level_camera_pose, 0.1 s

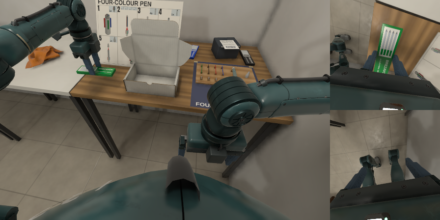R 103 372 161, 0 100 0, 100 0 -8, 110. L -289 346 534, -1 100 0, 14 0 99, 45. Base. Camera 1201, 0 75 66, 100 0 0
R526593290500600500600500492110 L428586384499600500514500599045 B500500500

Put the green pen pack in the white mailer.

L431585384499600500514500599043
